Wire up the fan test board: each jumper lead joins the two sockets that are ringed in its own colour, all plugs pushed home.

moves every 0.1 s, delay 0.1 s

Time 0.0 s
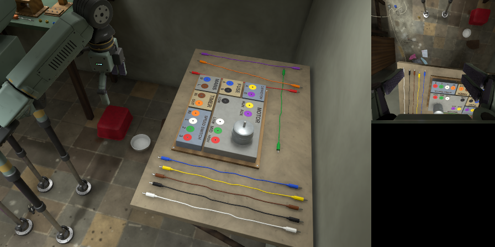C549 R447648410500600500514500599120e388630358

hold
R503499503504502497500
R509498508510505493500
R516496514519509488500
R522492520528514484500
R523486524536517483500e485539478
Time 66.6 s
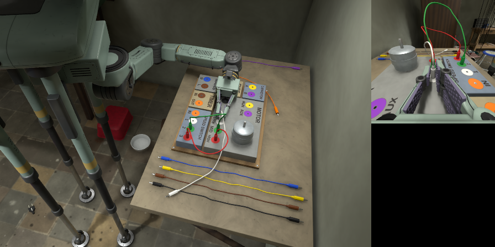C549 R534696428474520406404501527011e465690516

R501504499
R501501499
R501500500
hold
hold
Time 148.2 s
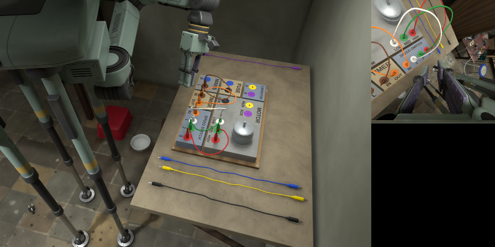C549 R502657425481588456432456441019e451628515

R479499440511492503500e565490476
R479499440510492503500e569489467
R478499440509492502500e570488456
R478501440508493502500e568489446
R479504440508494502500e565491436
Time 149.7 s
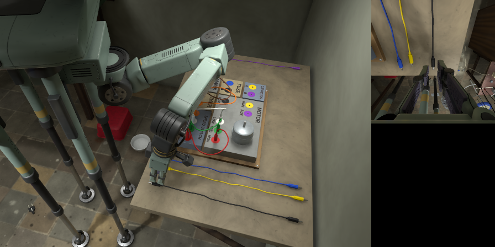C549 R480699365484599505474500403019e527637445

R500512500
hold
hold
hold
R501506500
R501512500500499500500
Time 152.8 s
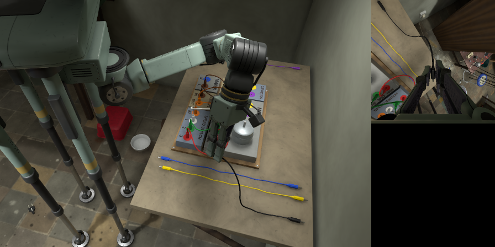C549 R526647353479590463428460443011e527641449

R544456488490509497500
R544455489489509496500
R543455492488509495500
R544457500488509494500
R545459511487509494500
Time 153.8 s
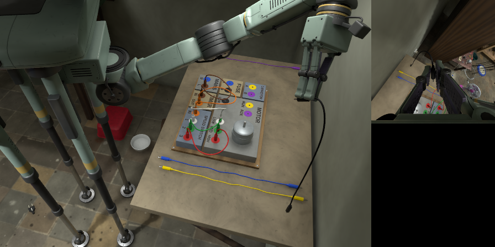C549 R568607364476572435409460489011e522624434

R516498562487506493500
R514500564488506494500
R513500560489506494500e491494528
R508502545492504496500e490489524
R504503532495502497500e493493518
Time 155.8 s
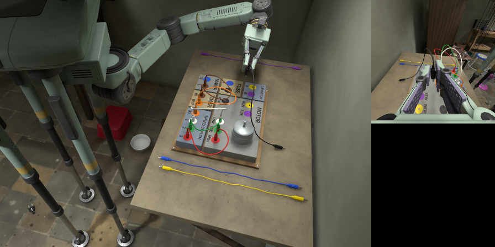C549 R553657445471531409404489527011e485665512

R478554516493500495500e469544507
R484550512495500496500
R489539508498500497500
R492530506
R496518503
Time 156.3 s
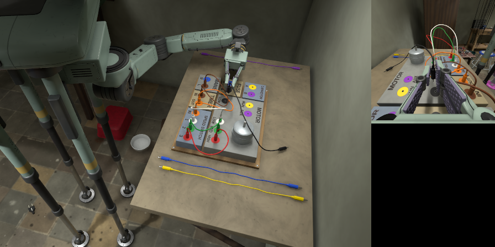C549 R542685453474522406404500527011e469687516

hold
hold
hold
hold
R501504501
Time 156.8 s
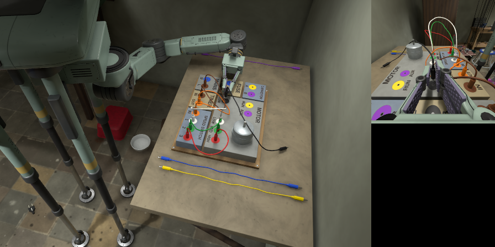C549 R541689454474523406404500527011e468690515

R501507501
R500507501
R500506500
R500505500
R500505501
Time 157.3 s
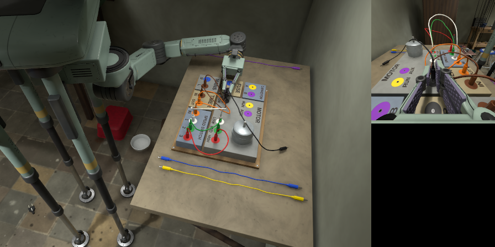C549 R541692454474523406404500527011e468692515

R500506502
R501507502
R501508501
R500509500
R500510500
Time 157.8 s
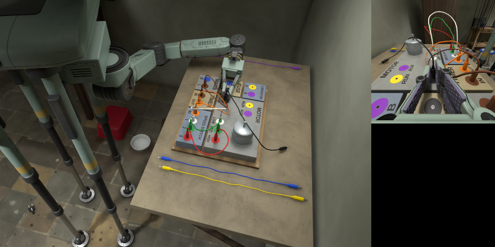C549 R541695455474522406404500527010e468693514

R501510500
R501510500
hold
R501505500e499497501
R501502500e499494502
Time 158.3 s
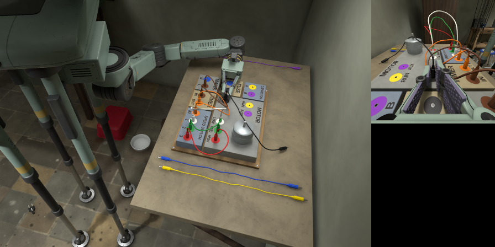C549 R541696455474521406404501527011e468694514

hold
R500502500501500499500
hold
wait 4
R501501500
R501500500501500500510
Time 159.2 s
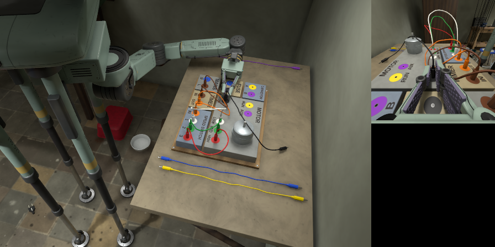C549 R541696455474522406404501527010e468693515

R501500500501500500506
hold
hold
R499499499
R498494496
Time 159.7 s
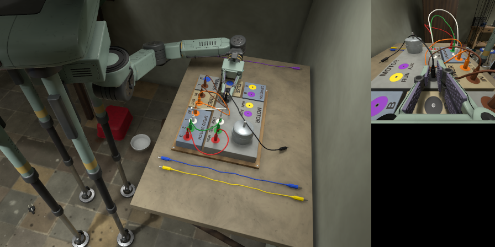C549 R542696455474523406404500527017e468692515

R498490493
R499492495
hold
R500500500
R500500500499500500483
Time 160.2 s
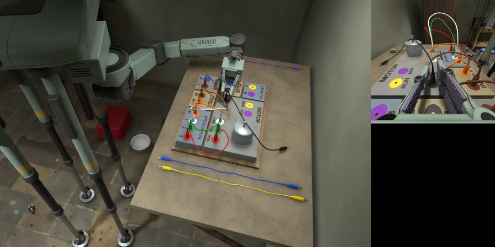C549 R541693453474523406404500527017e468691515

hold
hold
hold
hold
hold
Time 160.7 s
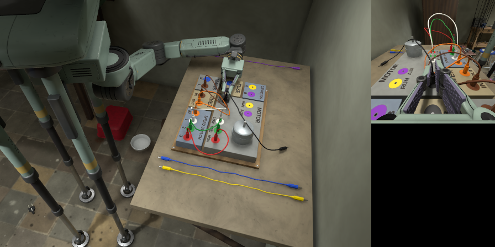C549 R541693453473522406404500527008e468692515

hold
hold
R501503500
R501506500
R501508499
R501511499
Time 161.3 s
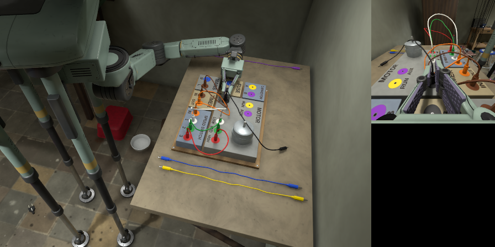C549 R541693453473521406404500527008e468692515

R502513499
R502515499
R502515499
hold
hold
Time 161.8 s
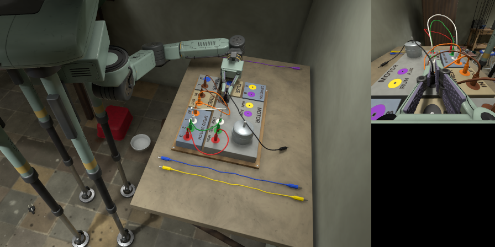C549 R541693453474519406404501527008e468693514

hold
R502510499
R502507499
R501504499
R501501499
hold
R501501500
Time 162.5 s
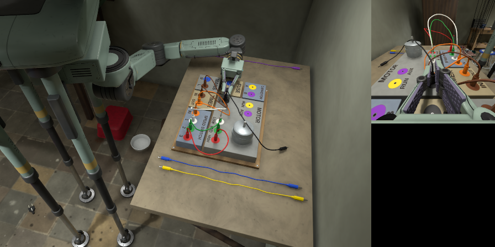C549 R541693453473521406404500527008e468693515

hold
hold
R501501500501499499510
R502501500501499499508
R502506502
R502510503
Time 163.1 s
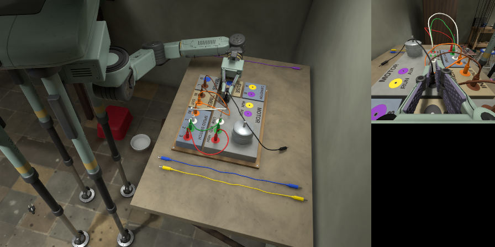C549 R541693453474523406404500527014e467692515

R501508502
hold
hold
R500501500500500500484
hold
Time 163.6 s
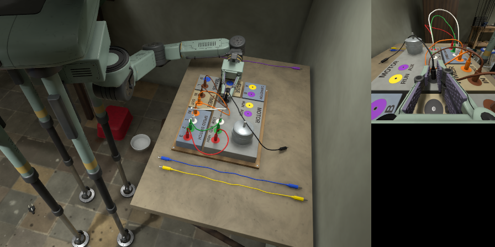C549 R541696453474523406404501527016e468693514

R500500500
R501500500500500500500
hold
hold
hold
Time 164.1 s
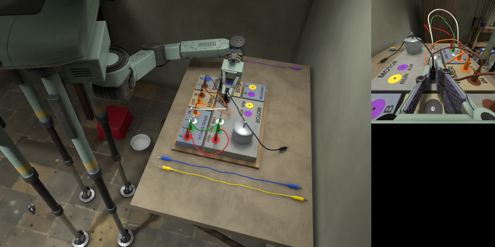C549 R541696453474523406404500527010e468693514

R501498500
R501495500
R501492500e500494502
R501489500e500494502
R501489500e500494502
R502492501e501496501
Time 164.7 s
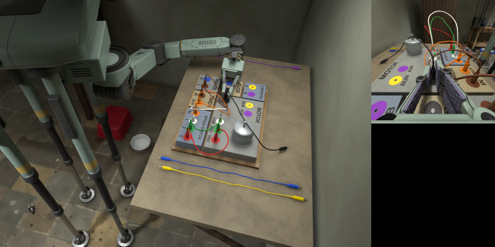C549 R541694453474523406404500527010e468692515

R504496504
R506498508
R510499512
R512499515
R512500514
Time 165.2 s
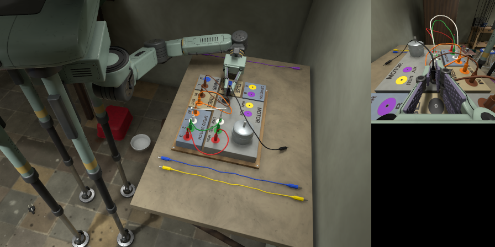C549 R545691457474522406404501527010e472689514

R510500512
R505500506
hold
hold
hold
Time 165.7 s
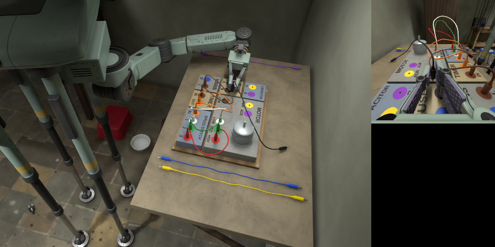C549 R548691462474523406404501527010e474688514

hold
hold
hold
R496501495
R492502490501500501500
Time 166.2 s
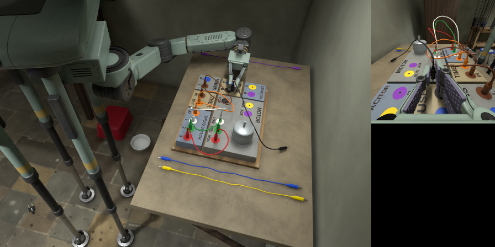C549 R548691462474523406404501527010e474688514

R490501488
R490500488
R490500489
R491500491
R494500494
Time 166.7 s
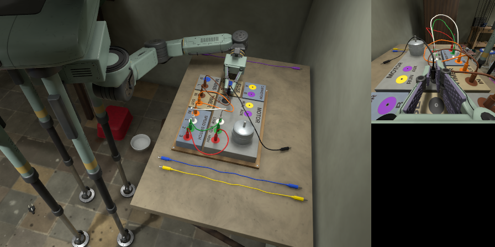C549 R543692456474523406404499527010e470690515

R497500496
R499500498
hold
hold
R500500500
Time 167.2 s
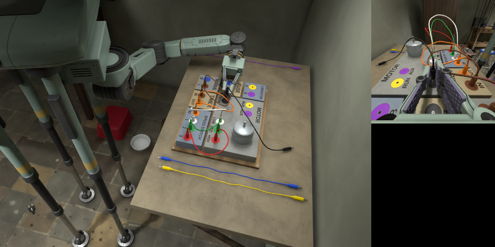C549 R541691453474523406404499527010e468691515

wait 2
R499501500501500501500
R499501500502500501500e500494502
R500503500e500494502
R500504500
R500504500
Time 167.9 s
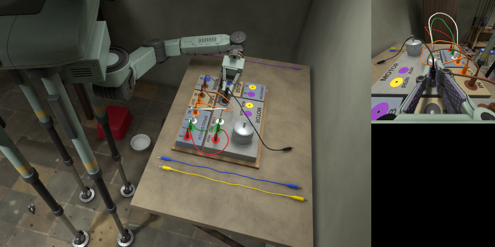C549 R541692453474525407404498527010e468689516

R500503500
hold
hold
R500504500
R500508500
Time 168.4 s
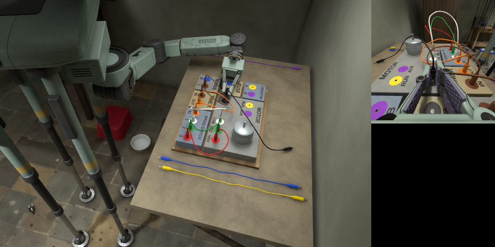C549 R541693453474524407404498527010e468690515

R500509501
R500509501
R500510501
R500510500
hold
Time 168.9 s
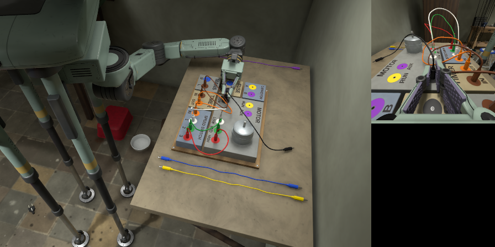C549 R541696453474523406404499527010e467692515

hold
R501504500
R500502500
R500501501
R500501501
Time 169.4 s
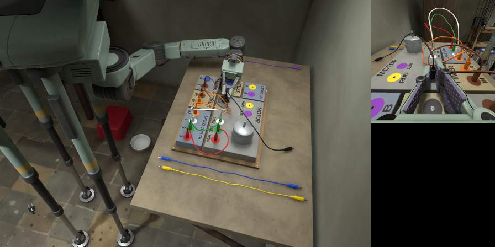C549 R541697453474524407404498527010e468692515

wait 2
R500500501
R500499501501500501510
R500498501501500501509
R500498501500500500500
hold
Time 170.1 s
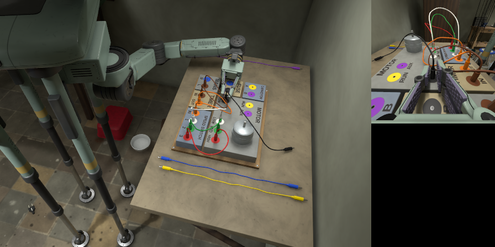C549 R541696454474524407404497527019e468692515

R501500501
R503496509
R505489517501501499500
R508477521504501496500
R511465518507502492500
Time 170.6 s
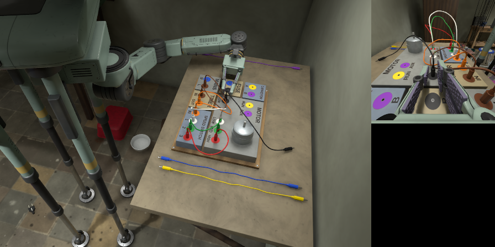C549 R543693458473526407404499527019e469690515

R514454502511503488500e516457503
R517451482514504485500
R522461466516505484500
R528473459516505484500
R532484455516506484500
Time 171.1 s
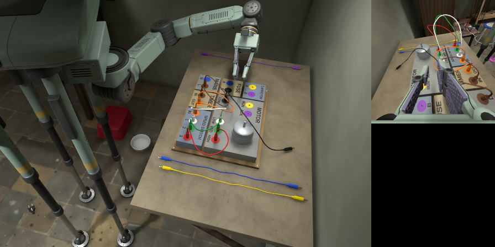C549 R552671452477553419408515536019e480668515

R534492452516506484500e537464476
R534497452516507485500
R534499452516508485500
R534500452517508485500
R534500451518510485500
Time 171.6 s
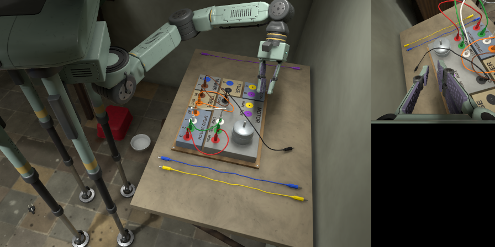C549 R573667423487583445422526557019e504647495

R532505454518511486500
R530513457519512487500
R527525461520513487500
R521537469519514488500
R514548479519515489500
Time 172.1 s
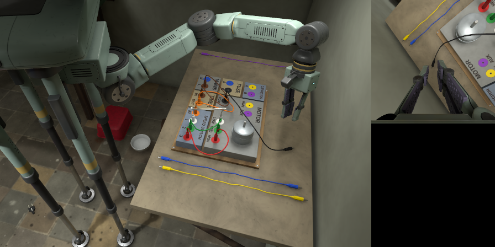C549 R586674402498597476443519580019e518638474

R507552488519515490500
R502551495517513492500e507504488
R500543499512510495500
R500534500507506497500
R500525500
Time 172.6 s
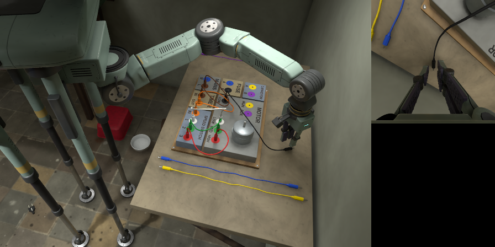C549 R589700398510599504465500594019e523641463

R500513500
hold
R499500500
hold
R500501500
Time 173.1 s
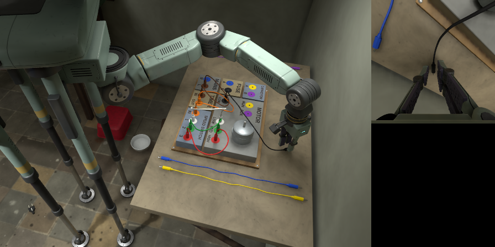C549 R589703398510599504465500594019e524642464

R500506501
R500512502499501501500
R500514501
R500512500
R500508500
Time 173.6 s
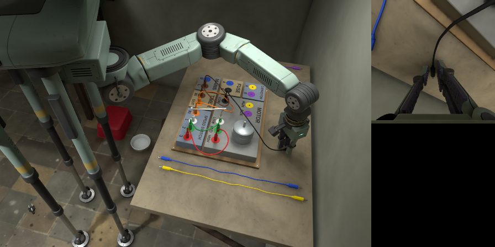C549 R589708398509600503466501594019e524645465

R500505500501500500480
hold
hold
hold
hold
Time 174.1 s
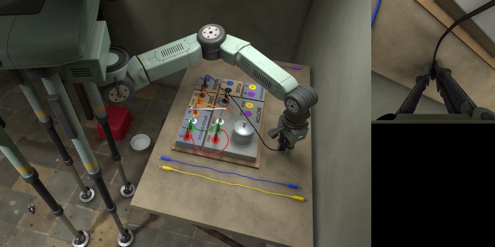C549 R589709398509599504466500594011e524646464

hold
R500498501
R499490502499500500500
R498478503498499500500
R497463505494495501500
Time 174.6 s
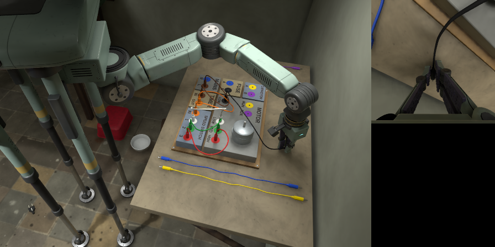C549 R589705399510600502466501594010e523644465

R497451507489491502500
R496445509486489504500
R496442510485489505500
R495440510485489506500
R494440511485488506500
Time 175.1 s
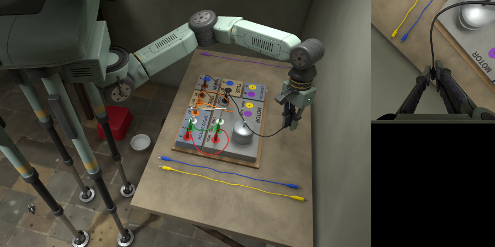C549 R586675403504598479448520583010e517636474

R491441516485488507500
R487446522485489507500
R481452531485489508500
R476460539485489509500
R472472545486490510500
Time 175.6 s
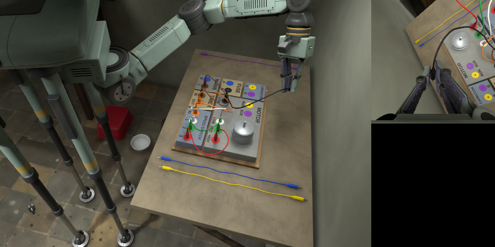C549 R579649415500590456430532564010e510632482

R469482549486490510500
R466491552486490511500e463517542
R466497553486491512500e462521538
R466501553486492512500e463524534
R466504552486492513500e463527530
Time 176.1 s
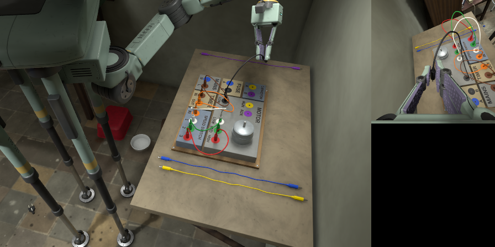C549 R562641442495574433414531540010e492639504

R466514552486493513500e461533528
R470526547486494513500e464538523
R477542536487494514500
R485554525487494514500
R492562514487495515500
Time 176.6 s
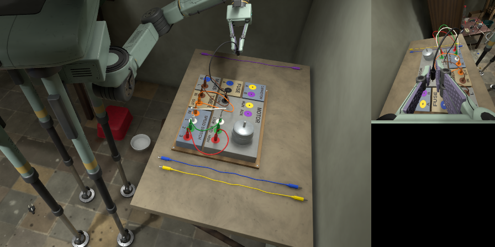C549 R546654466491553415404517521010e472658518

R497564506488496514500e487547501
R500559501491497511500
R500548500495498507500
R500537500498499503500
R500526500
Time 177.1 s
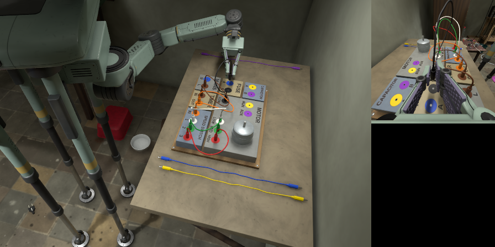C549 R545684469487534407401500513010e465682518

R500513500
hold
hold
hold
hold
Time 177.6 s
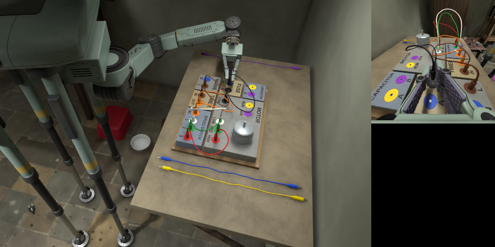C549 R545689469487535407401500513010e464686518

hold
hold
hold
hold
hold
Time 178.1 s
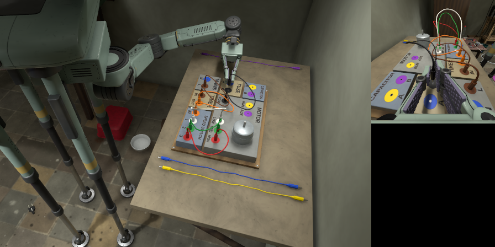C549 R545689469487535407401500513010e464686518

hold
hold
hold
hold
R500503500499500502500
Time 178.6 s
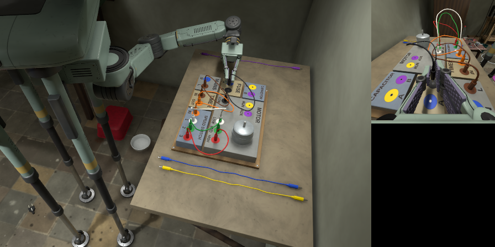C549 R545689469487535407401500513010e464686518

R500506500498500504500
R501507500498500503500
R500506501
R500505500
R500503500
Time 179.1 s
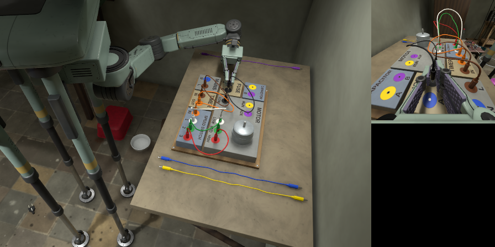C549 R545692469486532406401497513010e465687517

hold
hold
R500504500
R500508500
R500511500
R500511501
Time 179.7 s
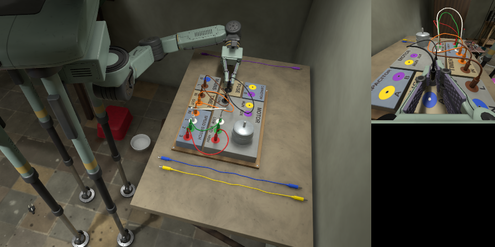C549 R545693469486532406401497514010e465689517

R500510501
R500511501
hold
hold
R501506501
